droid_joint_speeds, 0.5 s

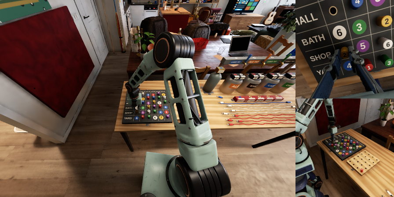R joints -20 47 22 104 -28 35 50, 424 288 852, 0 0 -100, 15 -99 0, 21. Torso joints 403. Base. Camera -4 144 1535, 64 8 -77, 12 -99 0

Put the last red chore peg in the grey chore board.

[0.02, -0.04, 0.02, 0.01, 0.02, 0.03, -0.02, 0.74, 0.000, 0.000, 0.000, 0.000]
